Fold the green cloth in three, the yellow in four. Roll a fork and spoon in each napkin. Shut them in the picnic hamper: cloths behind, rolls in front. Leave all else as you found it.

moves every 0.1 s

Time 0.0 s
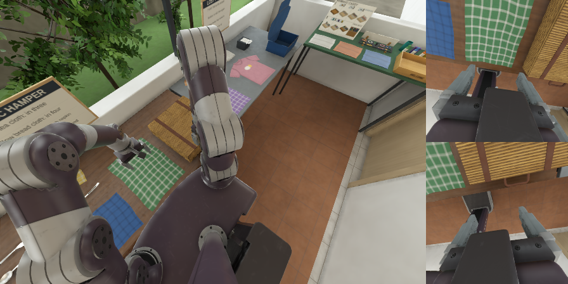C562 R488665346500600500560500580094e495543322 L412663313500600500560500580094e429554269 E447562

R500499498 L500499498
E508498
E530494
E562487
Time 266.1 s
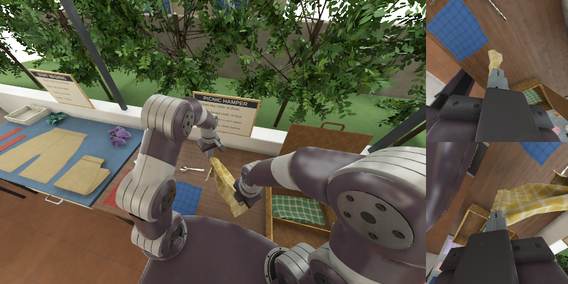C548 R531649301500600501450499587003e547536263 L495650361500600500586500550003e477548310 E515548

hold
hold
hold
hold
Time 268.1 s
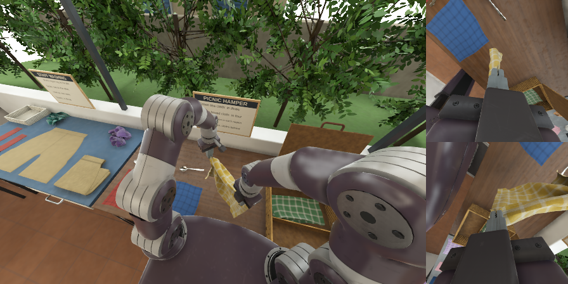C548 R531649301500600501450499587003e547536264 L495651361500600500586500550003e477548310 E515548

R500501499 L500502499502500501500
R500503499 L500506499504500502500
R500505498 L500511499507500504500
R500507498 L500515498509500505500
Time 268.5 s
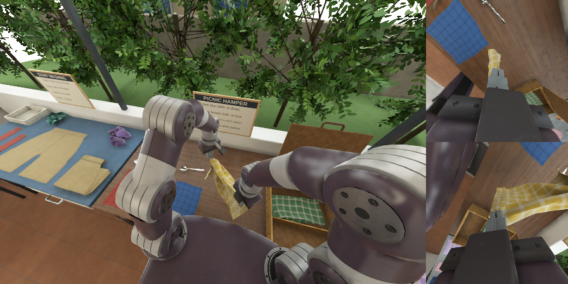C548 R531651301500600501450500587003e546536265 L495653361497600506586500550003e478548310 E515548

R500508499 L501518498511500506500
R500509499 L501519498511499507500e513506500
R500509499e497505507 L501519499512500507500e513506502
R500509499e498505506 L501519499512500506500e513510500
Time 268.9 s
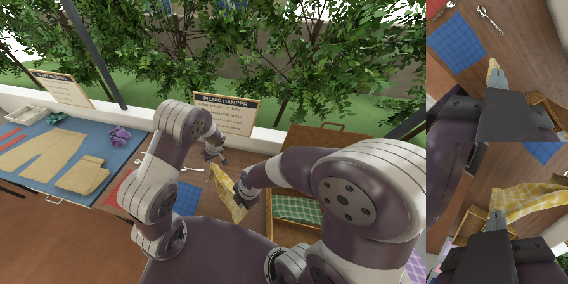C548 R531655301500600501450500587003e545538269 L495662360487597521586501550003e483551310 E515548

R501508499 L501518498512500506500
R501507499 L501515498511500505500
R500506499 L501511499508500504500
R499504499 L500507499506500502500
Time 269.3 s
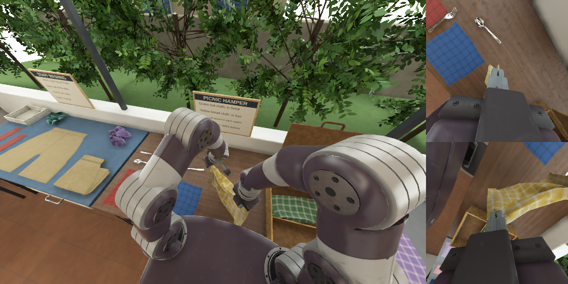C548 R531657301500600501450499587003e543539271 L496668360480592535587500550003e487556309 E515548

L500503499
hold
hold
hold
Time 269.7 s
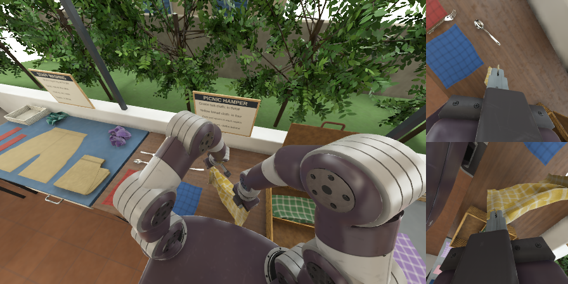C548 R531658301500600501450499587003e543539272 L496669360479591537587499550003e488557308 E515548

hold
L499500499
hold
L499499499500499501500
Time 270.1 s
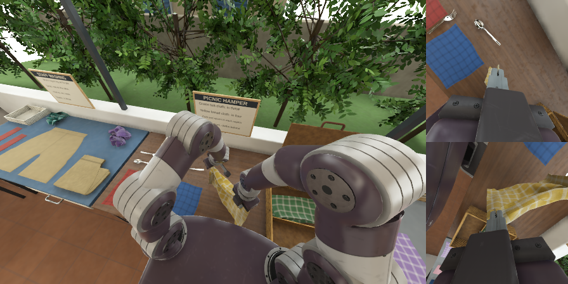C548 R531658301500600501450499587003e543539272 L496669360479591537587499550003e488557308 E515548

L499499499
L499499499500500500500
L500499499
hold
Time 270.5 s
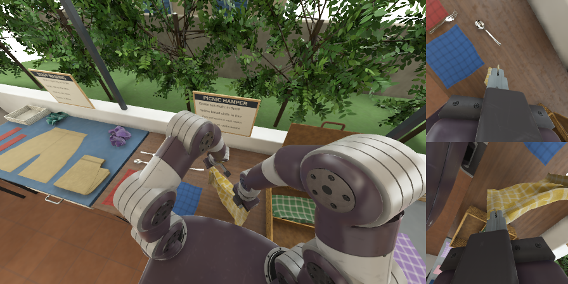C548 R531658301500600501450499587003e543539272 L496669360479591537586500550003e488557308 E515548

hold
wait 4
R502501500 L501501500
R504502501 L503503501499500499500
R507504503 L507506503498500499500
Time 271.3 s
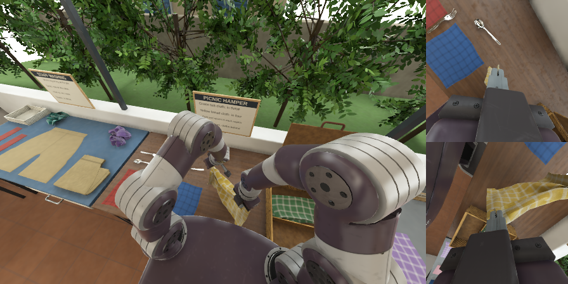C548 R532659302500600501450499587003e543539272 L497670361479591536586500550003e488558309 E515548

R510506504 L510508505498500498500
R512508505500500499500 L511511506497500498500
R512509506 L511513506497500498500
R512511506 L512514506497500498500
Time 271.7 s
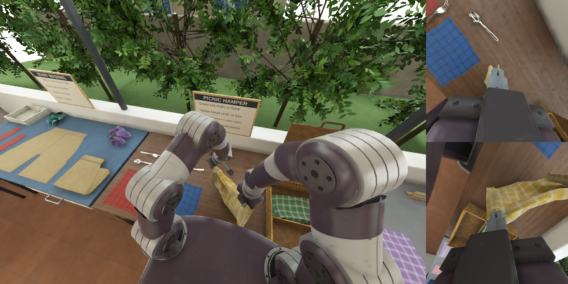C548 R537662305500600500450500586003e544541277 L501676363481593532586500550003e491562314 E515548

R513513507 L513515506496500497500
R514515507 L514516507496500497500
R515516507 L514517508496500497500
R515517507 L515518508496500497500
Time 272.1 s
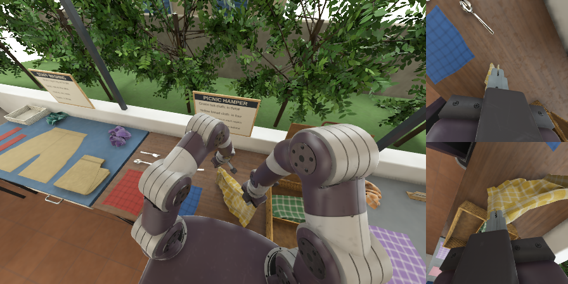C548 R543669308500600500450500587003e546546285 L507683367485595526586500550003e495568320 E515548

R515517507 L515519507496500497500
R515517507 L515519507496500497500
R515517508 L514518507496500497500
R516518508 L514518508496500497500
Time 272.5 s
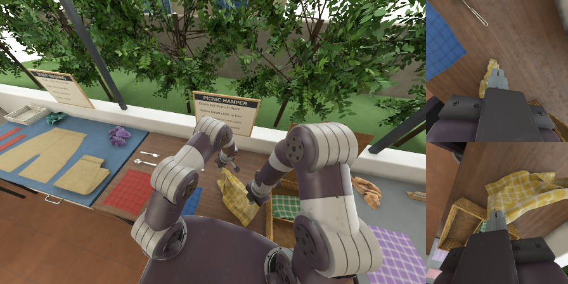C548 R549677312500600500450500586003e549552293 L513691370488597520586500550003e499575326 E515548

R516518508 L515519508496500497500
R516518508 L516519508496500497500
R515519508 L516519508496500497500
R515519507 L515519508496500497500
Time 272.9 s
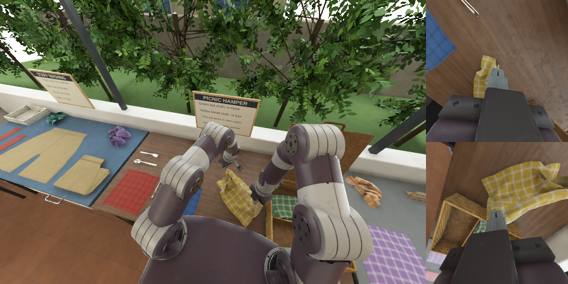C548 R555685315500600500450500586003e554559301 L520700374492599513586501550003e502585331 E515548

R515518507 L514518508496500497500
R515518507 L513518508496500497500
R514518508 L513518508496500497500
R513517507 L513518507497500497500
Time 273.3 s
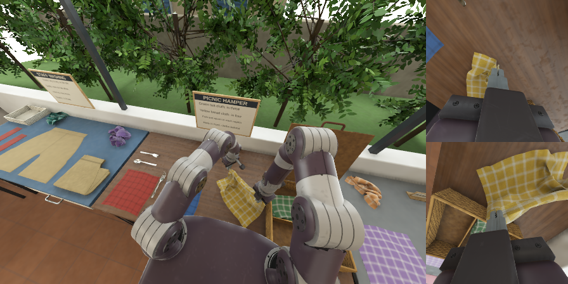C548 R562693319500600500450500586003e559567307 L526708377495600507586501550003e504596335 E515548

R513517507 L513517507497500497500
R513517506 L513516507497500497500
R512515506 L511515506497500497500
R509511505 L508512505497500498500
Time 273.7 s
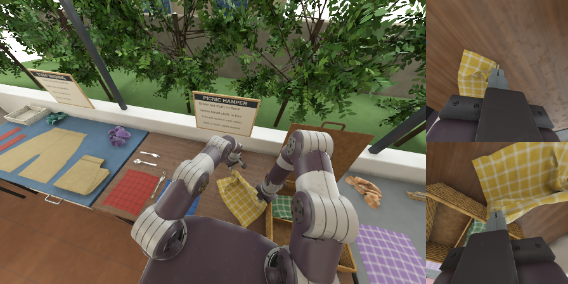C548 R567700322500600500450500586003e564574311 L531715380499600502586500550003e505607337 E515548

R506508503 L506508503
L503503501499499499500
R500500500
hold
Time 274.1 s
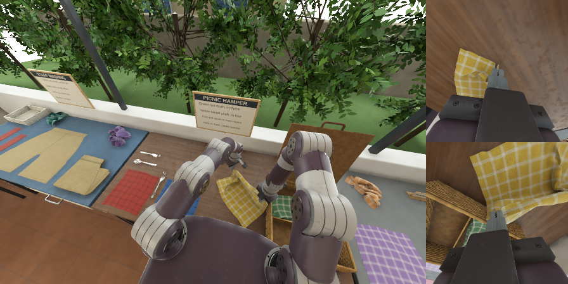C548 R568702322500600500450500586003e566576312 L532717381500600500586500551003e505612337 E515548

hold
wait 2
R497500497 L497499497
R493502494 L494500495
R489504491 L491501492
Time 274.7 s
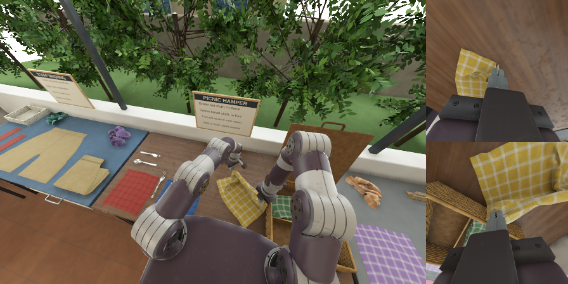C548 R567702322500600501450500586003e565576312 L531717380500600500586500551003e505611337 E515548

R485506488 L489502490
R483509487 L487503490
R483511487 L487505490
R483513486 L487507490
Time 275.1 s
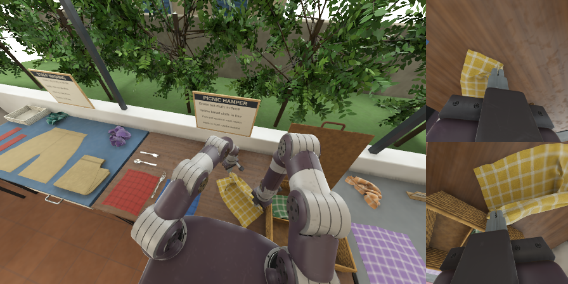C548 R561706317500600500450500587003e560580314 L527719377500600500586500551003e503608338 E515548

R483514486 L488509490
R484515487 L489509491
R485516489 L490510492
R486518489 L491510493
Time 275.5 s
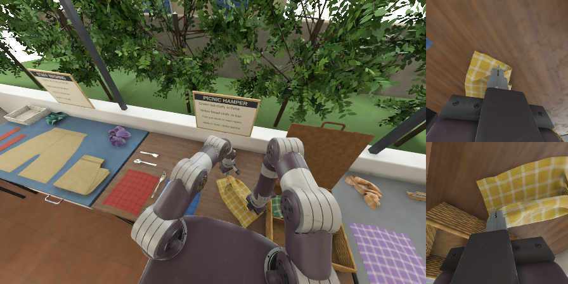C548 R554713312500600500450500587003e554587317 L522723373500600500586500551003e502608338 E515548

R487520490 L491511493
R488521490 L492510494
R490521491 L493509495
R491519492 L494509495
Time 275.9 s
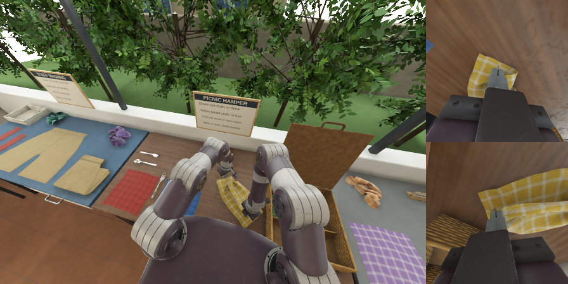C548 R549722308500600500450500587003e548596319 L519728371500600500586500551003e501611338 E515548

R492519493 L495509495
R494518494 L496508496
R495517495 L497506498
R496514496 L498504498
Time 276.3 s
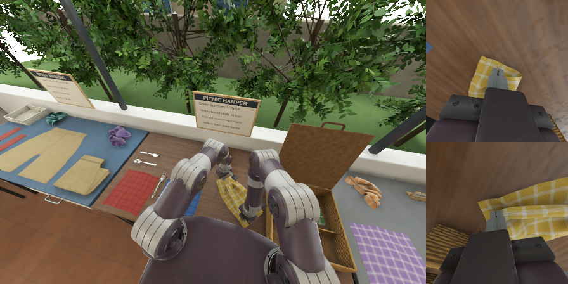C548 R546730306500600500450500587003e544605319 L517731370500600500586500551003e501613338 E515548

R497511498 L498503498
R498508498 L498502498
R499505499
R500502499500500499500
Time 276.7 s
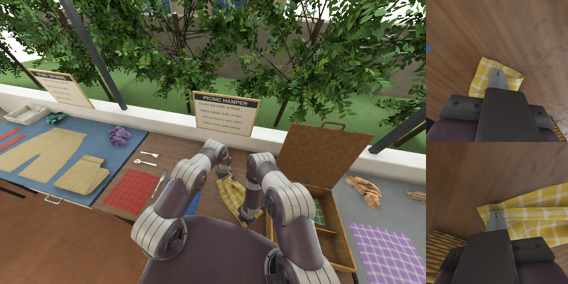C548 R545734306500600500450500587003e543609319 L517733369500600500586500551003e500614338 E515548

hold
hold
hold
R501494500 L501496500500501500500
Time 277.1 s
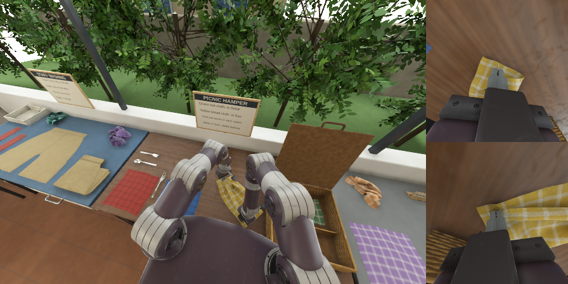C548 R545734306500600500450500587003e543609319 L517733369500600500586500551003e500614338 E515548

R503488500500501500500 L503492501
R505481502500502500500 L504487502500502500500
R506477503500503500500 L504484502500502500500
R507473505500503500500 L504481503500502500500
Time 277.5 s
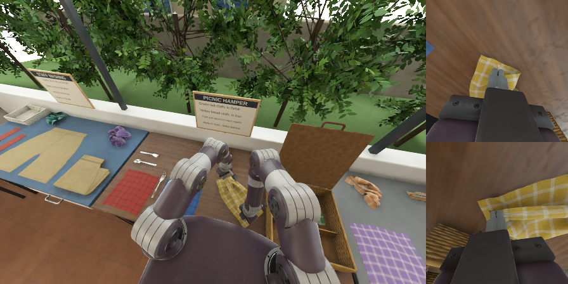C548 R547727307500600500452500588003e545602319 L518728370500600500587500548003e501611338 E515548

R507472506500502500500 L503480503500502500500
R507471507500502500500 L502479503500503500500
R507470507500502500500 L501478503
R507469508500500500500 L499477502501499500500
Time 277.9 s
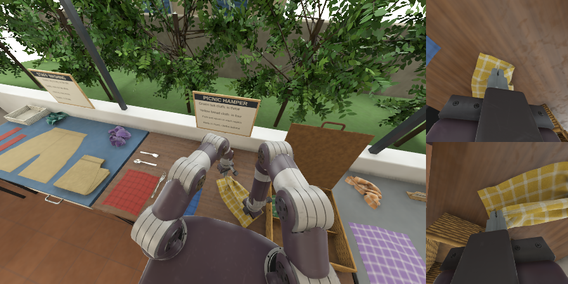C548 R550715310500600501455499589003e550589317 L519720372500600500589500545003e501604338 E515548

R507469510501497500500 L499475502501496499500
R507467511502494499500 L497473502501494499500
R508466512502492499500 L495471503502493499500
R508465513502492499500 L493470503502492499500
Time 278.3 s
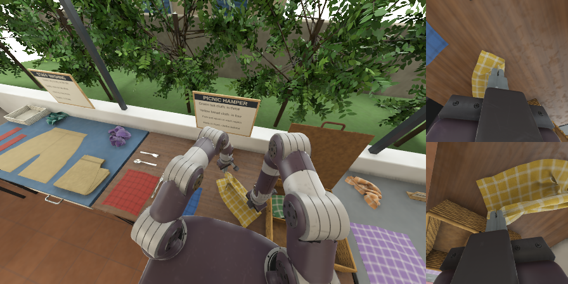C548 R554702315501600503448498586003e553575312 L518709374501600503585498552003e499594337 E515548

R508465513502492499500 L491470503502492499500
R507466514502492499500 L490471503502492499500
R507468515502493500500 L490472503502492499500
R506475512501494500500 L492477503501494499500
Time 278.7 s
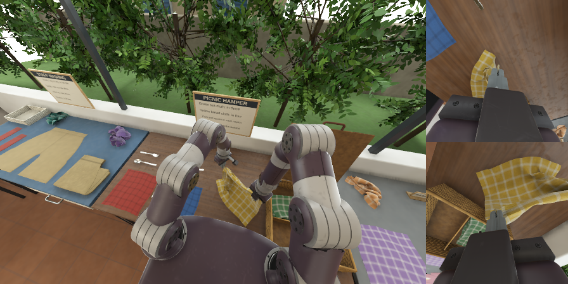C548 R557687321501600507439495579003e556562305 L515697375502600506579494561003e495583334 E515548

R504484508501496499500 L495484501500496499500
R501489506501497500500 L496489500500497499500
R501489506501497499500 L496490501501497500500
R503489505501497499500 L496490501501497500500
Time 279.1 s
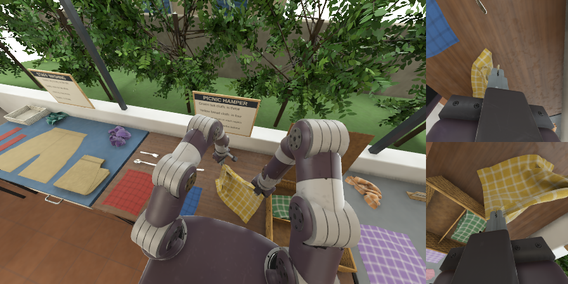C548 R558681324500600508435494576003e557557303 L513691376503600507575493565003e492578333 E515548

R503487506501497499500 L496488500501497499500
R504480512503495498500 L494482500502494498500
R505473519504493498500 L492475502504490497500
R506468524505493498500 L490470503505488496500
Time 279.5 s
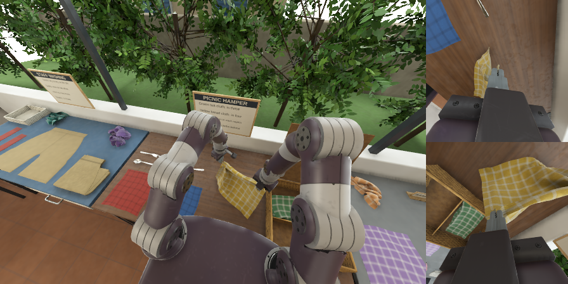C548 R560674329502599512429493570003e557552298 L510684377505599511569489571003e490572330 E515548

R507467527506493498500 L489469503505488496500
R507467528507492497500 L489469503505488496500
R507469529507492497500 L489471503505487495500
R508472531507492497500 L490474504505487495500
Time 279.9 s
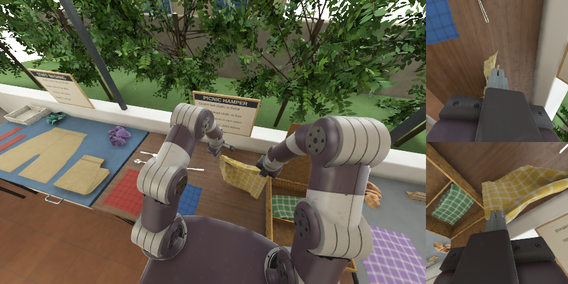C548 R564660342504598521422490561003e558547292 L506672379509598520554479581003e484562325 E515548

R508478530507492497500 L490479503505488496500
R508484529507493498500 L492485503506488496500
R507490527507494498500 L494491503506489495500
R507495526508497498500 L496495505506490495500
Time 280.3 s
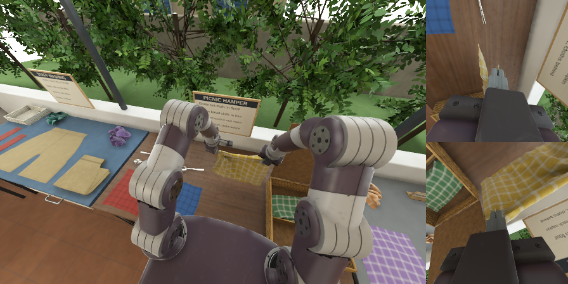C548 R567653354504595531415487552003e559547292 L503665381511595529538469587003e481557321 E515548

R506498526509499498500 L497497507507492495500
R505499525509500498500 L499500508507493495500
R504498523508500499500 L500501509507494495500
R502499518506500499500 L500501507506495496500
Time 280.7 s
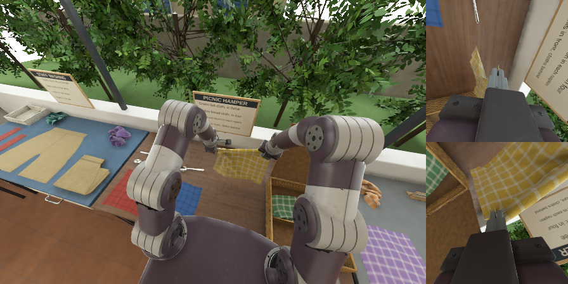C548 R569653365506591541415483549003e560549296 L502665384514591539526458587003e480557320 E515548

R502499513505500499500 L500501505504497497500
L500499502502498498500
R500499501 L500499500
R500499499501500500500
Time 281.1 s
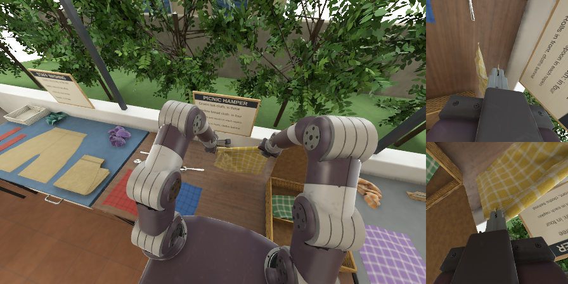C548 R570653369506589545414482548003e560551297 L502666386515589543522455586003e480558321 E515548

hold
hold
hold
hold
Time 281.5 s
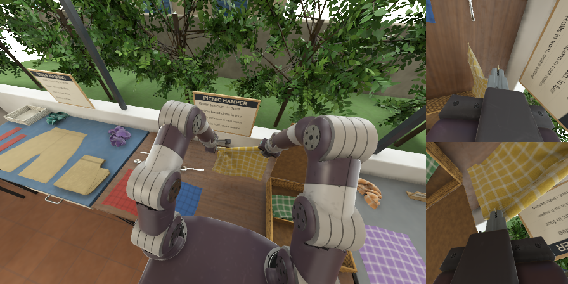C548 R570653369506589545414481548003e560551297 L502666386515589543522455586003e480558321 E515548

hold
hold
hold
hold
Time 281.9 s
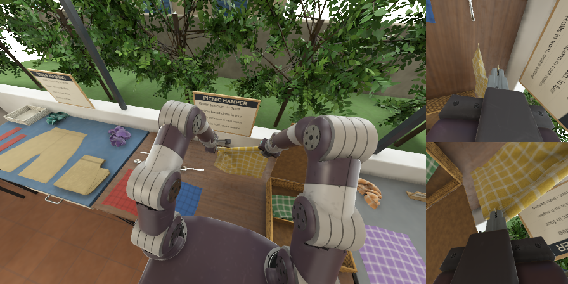C548 R570653369506589545414481548003e560551297 L502666386515589543522455586003e480558321 E515548

hold
hold
hold
hold
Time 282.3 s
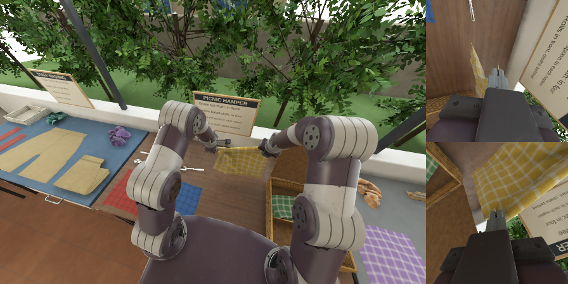C548 R570653369506589545414481548003e560551297 L502666386515589543522455586003e480558321 E515548

hold
hold
hold
hold
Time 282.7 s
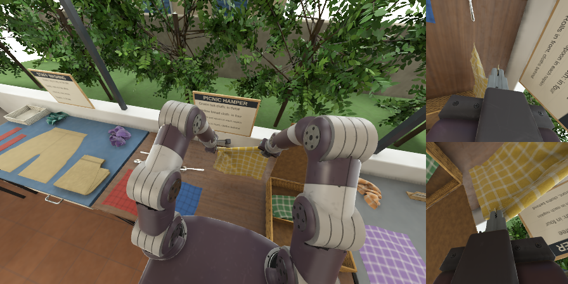C548 R570653369506589545414481548003e560551297 L502666386515589543522455586003e480558321 E515548

hold
hold
hold
hold
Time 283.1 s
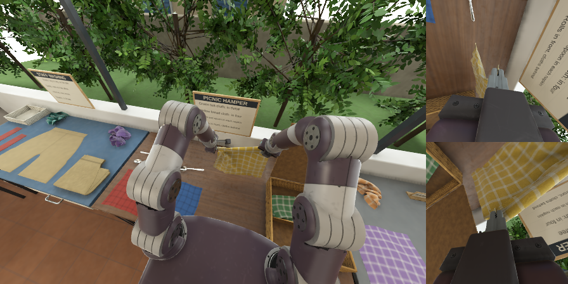C548 R570653369506589545414481548003e560551297 L502666386515589543522455586003e480558321 E515548

hold
hold
hold
hold
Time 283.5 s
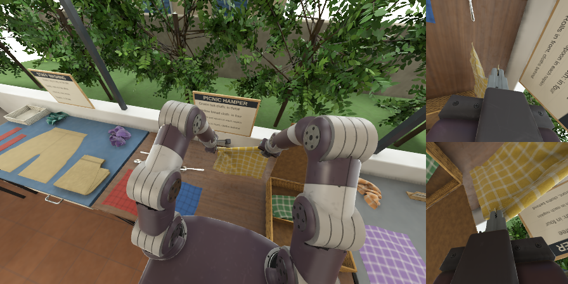C548 R570653369506589545414481548003e560551297 L502666386515589543522455586003e480558321 E515548

hold
hold
hold
hold
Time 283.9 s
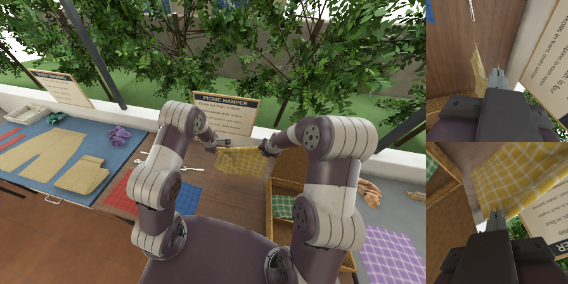C548 R570653369506589545414481548003e560551297 L502666386515589543522455586003e480558321 E515548

R499502498 L499503498
R499506496499500500500 L498507496500500501500
R498511493498500500500 L497512493499500501500
R497513490498500501500 L496515491498500501500
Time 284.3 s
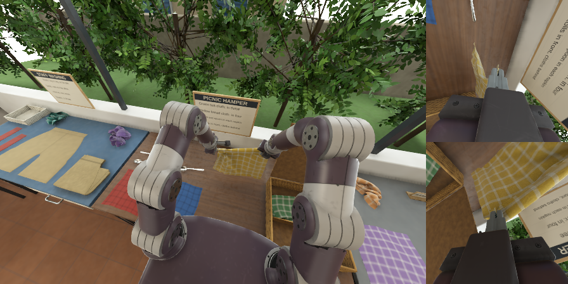C548 R569656368506590544414482549003e560552298 L502669385515589542522455587003e480560322 E515548

R496513487498500501500e500503502 L495515488498500501500e503504509
R496513485497500501500 L495514485497500501500e503503507
R495512482497500500500 L495513481497499501500e502502503
R494511479497500500500 L494512478496499501500e501502501
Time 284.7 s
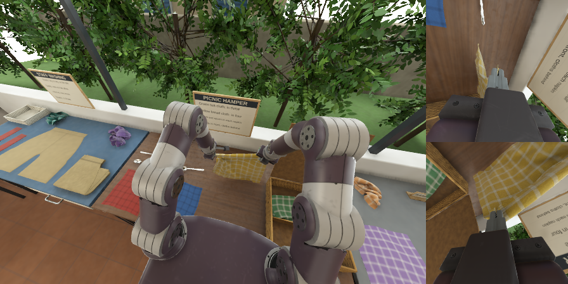C548 R567662362505591541415483549003e560553299 L500675379513591538523459589003e481561324 E515548

R493510476496500501500 L494511476496500501500e501502500
R493511475496500501500 L494512476496500501500e501503501
R494514475496500501500 L494514476496500501500
R494516476496500501500 L494517477497500501500
